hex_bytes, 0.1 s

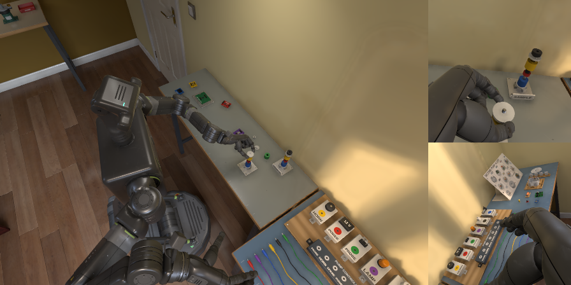R 51 642 94, 65 54 54, 62 4 -78, 96, tips 15 -12 123, 21 106 124, 4 106 125, -13 107 122, -28 104 102. L 166 974 595, 53 67 -52, -70 0 -72, 18, tips 16 -24 125, 15 -70 125, 6 -46 63, -10 -43 56, -22 -42 51. Base. Camera 1962, -1 83 56, 100 1 0

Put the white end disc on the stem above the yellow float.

800800800800800800000800800800800800800800800800800800800800800800800800800800800800C5F8018108008017EF800800800800800800800800800800800800800
